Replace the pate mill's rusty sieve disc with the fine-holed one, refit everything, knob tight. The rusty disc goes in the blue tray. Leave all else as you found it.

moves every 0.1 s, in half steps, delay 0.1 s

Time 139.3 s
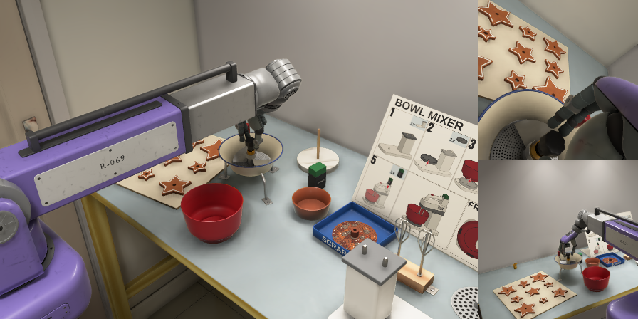C534 R498676527500600500444500583031t515524622i524570623m506571623r491531579l482532570e497625490

Rt500504500i500495500m500497500
Rt500505500i500493500m500495500
Rt500505500i500493500
Rt500505500i500493499m500495500
Rt500500499i500498500m500495500
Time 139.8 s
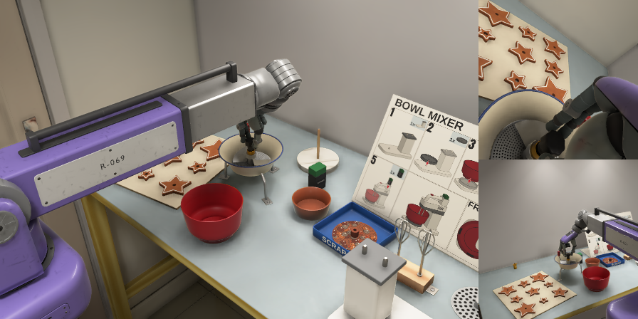C534 R498676527500600500444500583022t515528622i524564623m506566623r491531579l482532570e497625491

Rm500495500
Rt501509497i499495499m500498499r500500498l501500500
Rt502518495i498491498m500495497r501499496l501499497
Rt502518495l502499496
Rt502516495m499494497r500499496l502499496
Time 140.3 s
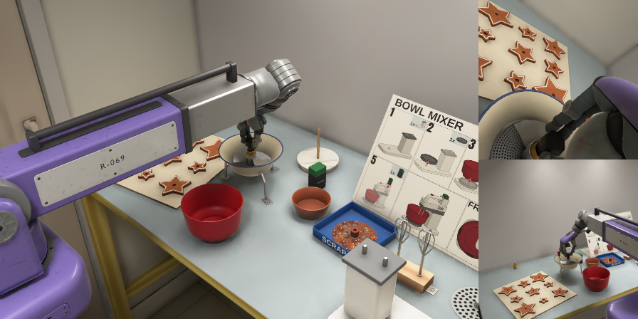C534 R498676527500600500444500583019t515529622i524563623m507564623r491531577l482531568e497625491

R501498498500510500500i499490498r500499496l502500496
R501498498500528500500r500499496l501499496
R499500497500556500500m500494498r500499496l501499496
R499500497500586500500r500499496l500499496
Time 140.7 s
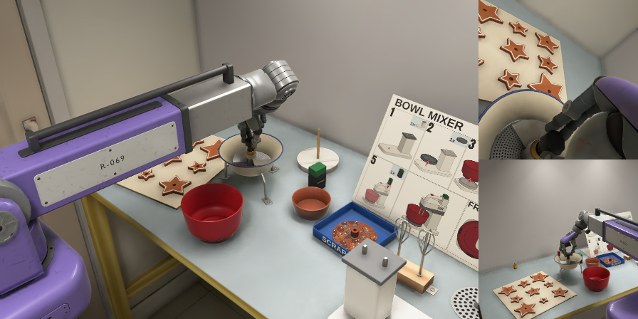C534 R498676527500600500456500590019t515529622i524563623m506564622r492530573l484530563e495625489

R499498497500604500500t502517495m500493498r500499496
R499500497501610498500t503519494i498489497m500492497r500499496
R499500497501610498500t503521493i497488497m500490496r500499496l500501499
R499500497501614498500r500500496l500501499
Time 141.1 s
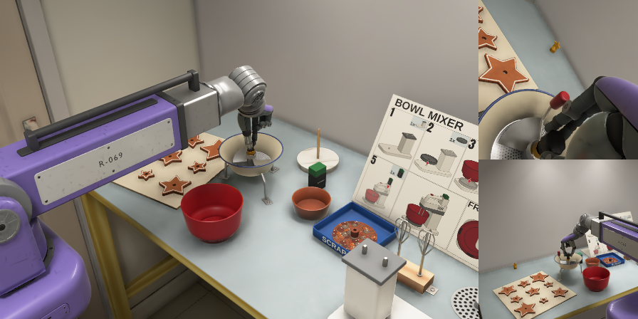C534 R498676527499600500526500597018t514530622i525563623m506564623r492528569l483530559e479625483

R501500498501612498500r500500496l500501499
R501500498498612499500l500501499
R499500497498610499500
R499500497498612499500
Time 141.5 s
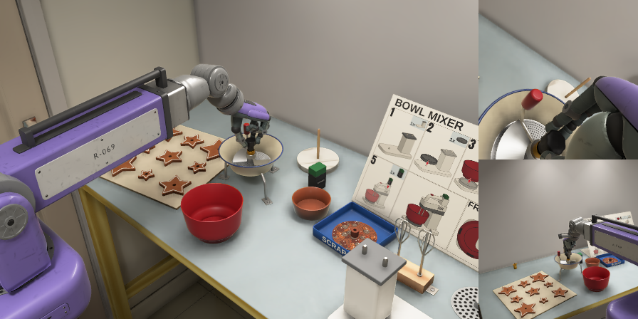C534 R498676528499600500586501550018t514530622i524563623m507564622r492528565l483531557e462625489

R500500496498614499500t504520493r500501498l501500500
R500500496498612499500
R499500497498612499500
R499500497497612501500
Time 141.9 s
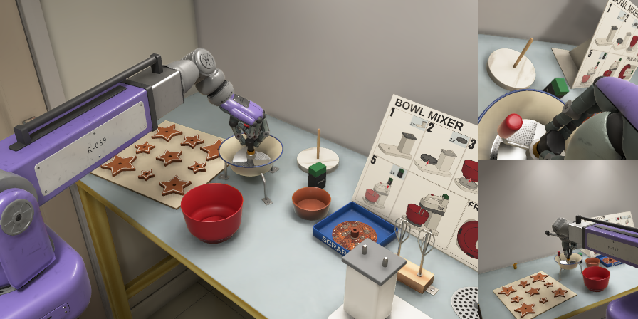C534 R498676527500600502597501475018t515530622i524563623m507564622r492529564l483531556e457625506

R499500497497614501500
R499500497497612501500
R499500497499600502500
R501500498498582503500
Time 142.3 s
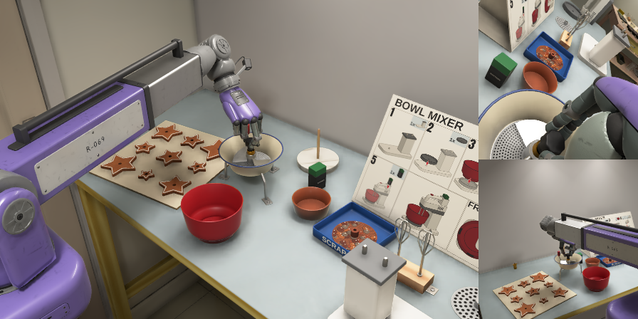C534 R498676527501600501551500414018t515530622i524563623m507564622r492529564l483531556e465625526

R499498497498554503500
R499498497499524502500
hold
R499500497500500500500
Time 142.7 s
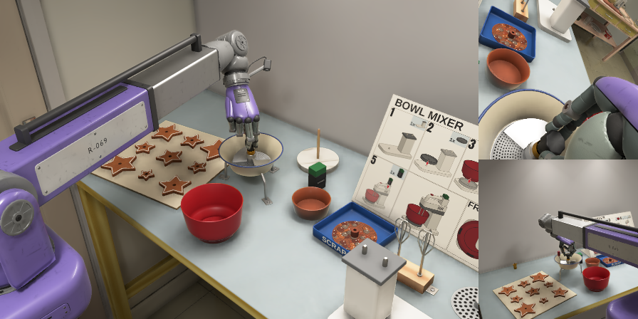C534 R498676527500600500521500402018t515530622i524563623m507564622r492529564l483531556e475625532

hold
Rt502516495i499491498m499493498
Rt501505498i500497499m500498499
R499500497500498500500t500499500i500501500m500501500r500500501
R499500497500496500500r500500501
R499498497500492500500t500499500i499500500m500501500r500500499
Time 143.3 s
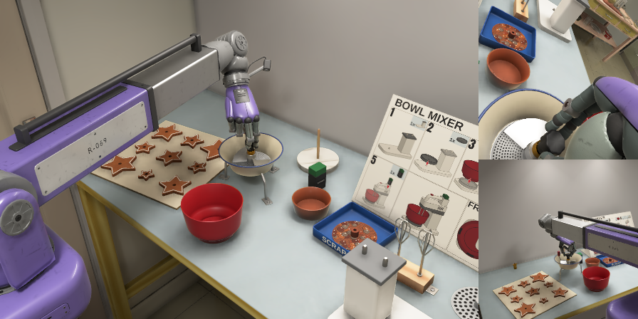C534 R498676527500600500522500402022t515528622i524564623m506565623r492529565l483531556e475625532

R499498497500478500500i499501500m500501500r500500499
R499498497502458501500t500497500i499503500m500503500
R499500497502430501500t500495500i500508500m500506500r500500503l500499503
R499498497501404498500t500496500r499501507l499500505
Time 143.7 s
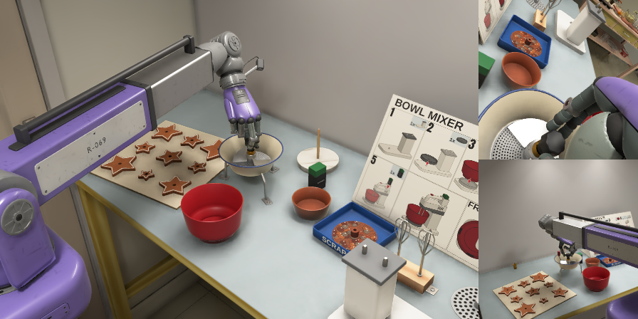C534 R498676528499600500548501412028t515525622i523568623m506568623r493529566l483531557e469625528

R499498497501392498500t500499500i500503500m500502500r499501505l499501510
R499496497501388498500l499501507
R499498497501386498500r500502507l500501505
R500498496501388498500r500500505
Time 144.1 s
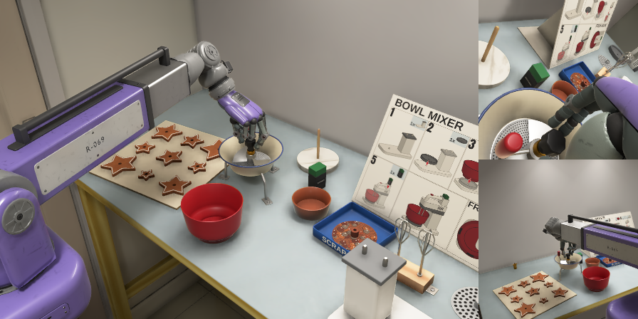C534 R498676528499600500592501462032t515524622i523571623m506571623r492530572l482531565e459625516

R500498496503390499500r500501504l500501502
R499498497503388499500r499501502l500501504
R501496498503388499500
R502496497503388499500l500500503
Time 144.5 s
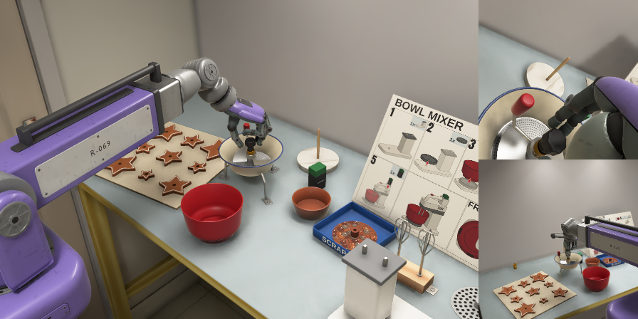C534 R498676527499600499592501538032t515524622i523571623m506570623r491531577l482532569e458625496

R502496497504388500500
R502498497503388502500
R503498499503388502500
R502496501503390502500
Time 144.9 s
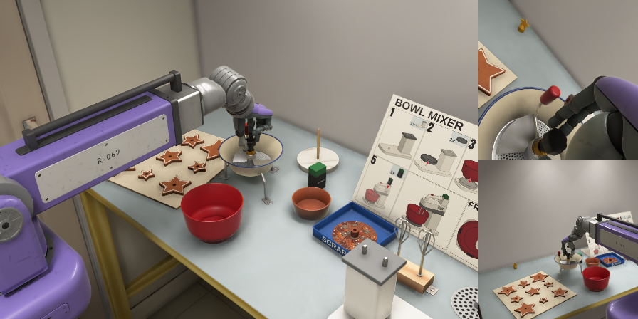C534 R498676527500600499538501592032t515524622i523571623m506570623r491532578l482532570e470625484

R502496501502388501500
R503496499502390501500
R503496499503408504500
R501496498501430503500
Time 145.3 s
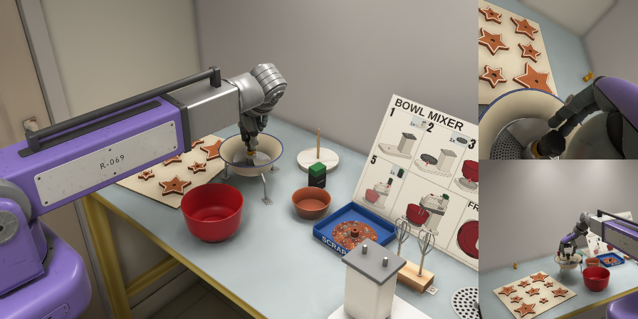C534 R498676528501600500458500591032t515524622i523571623m506570623r491532578l482532570e493625488

R499498497501462503500
hold
R501498498499498502500
hold
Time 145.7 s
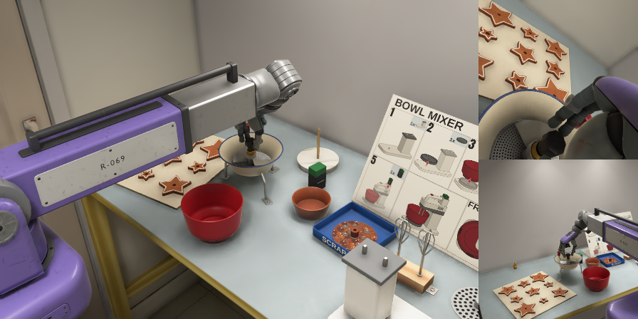C534 R498676527500600501443499582032t515524622i523571623m506570623r491532578l482532570e497625491

hold
R499498497t500504500i500495500m500497500
Rt500506500i500494500m500496500
Ri500494500m500496500
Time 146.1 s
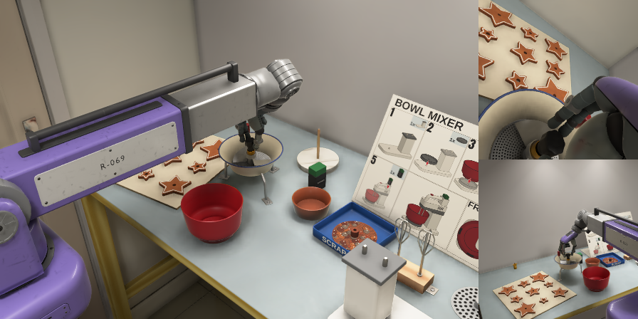C534 R498676528500600500443500582028t515526622i523569623m506569623r491532578l482532570e497625491

Rt500505499i500494499m500496500
Rt500500499i500494499m500496500
Rt500499500i500499500m500496501
Rt500505499i500498500m500499500
Rt501515496i499495499m500496498r501499496l501500498
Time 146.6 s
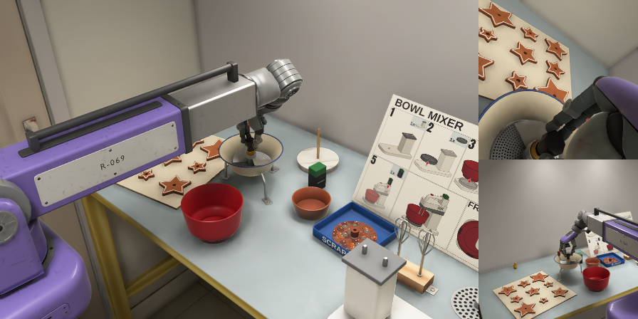C534 R498676528500600500443500582022t515527622i524564623m506564623r491532578l482532570e497625491

Rt502521493i499491498m500493496l502499496
Rt502516495i499492498m500494497r500499496
R499498497500510500500i499491498m499493497r500499496l502499496
R499498497500528500500t502516495r500499496l501499496
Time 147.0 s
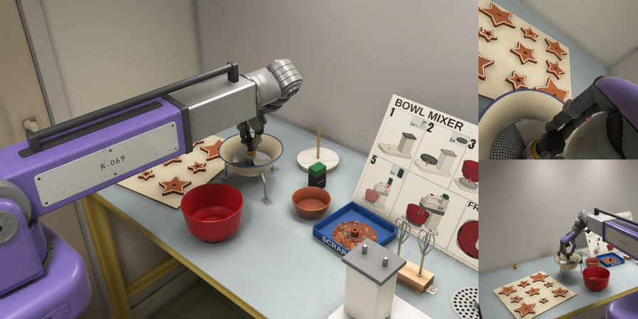C534 R498676527500600500443500582019t515530622i524564623m507564622r492531575l483531566e497625491

R499498497500556500500r500499496l501499496
R498498499500586500500t502517495i498491498r500499496l501499496
R498498499501606498500t503518494i498490498m500492497r500499496l501500497
R499500497501614498500t503520493i498489498m500491497r500499496
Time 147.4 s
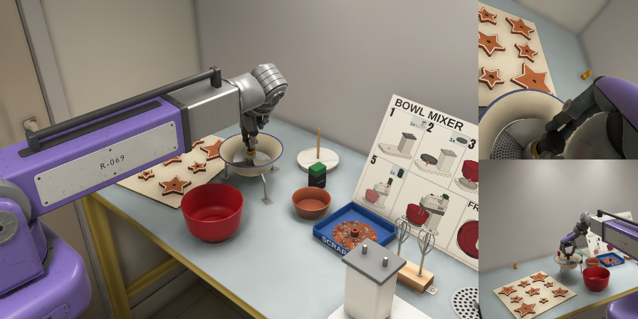C534 R498676527499600499486500599019t515530622i524564623m506564622r492529570l484530561e489625486

R499500497501612498500t503521492i498488497m500490496r500499496l500501498
R499498497501614498500r500499496
R499498497501612498500r500500496l500501499
R498500499501612498500i498487497l500501499
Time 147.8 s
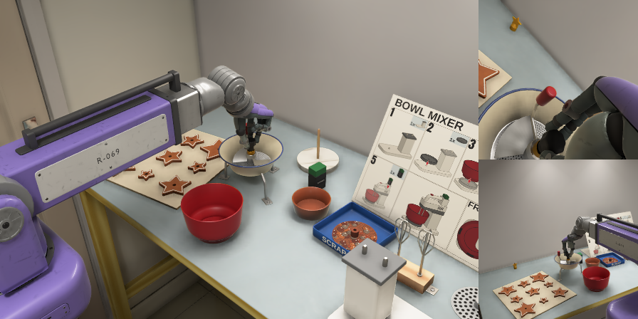C534 R498676527499600500568501573018t515531622i524564623m506564623r492528566l483531558e465625486

R498500499498614499500
R501498498498614499500r500500497
R501498498498614499500
R501500498498612499500
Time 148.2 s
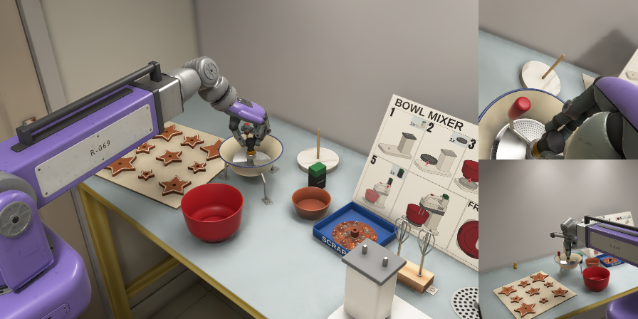C534 R498676527499600501599501513018t515530622i525563623m506564622r492529565l483531556e458625496

R501500498497614501500
R499498497497614501500
R499498497497614501500
R501500498497614501500
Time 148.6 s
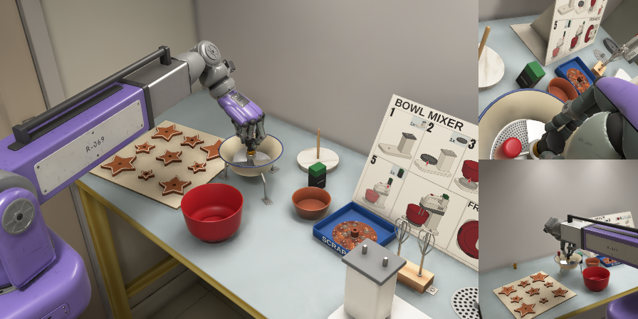C534 R498676527500600502579501439018t515530622i525563623m506564622r492528564l483531556e460625517

R501498498497602501500
R499498497499580502500
R499498497499554502500t505522492i497489497
R499498497498526503500
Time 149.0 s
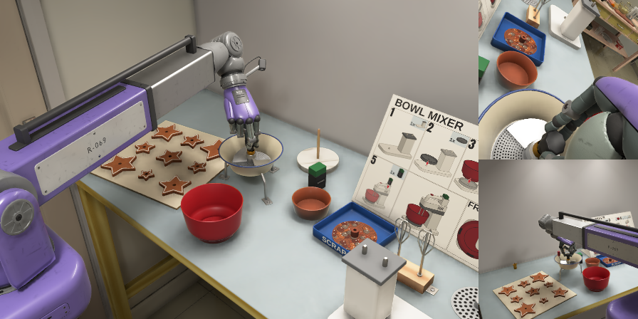C534 R498676527501600501525501403018t514530622i525562623m506563622r492528564l483531556e472625531

hold
hold
R499498497500498500500t503517495i499491498m500493498
Rt501506498i500497499m500498499r500500499
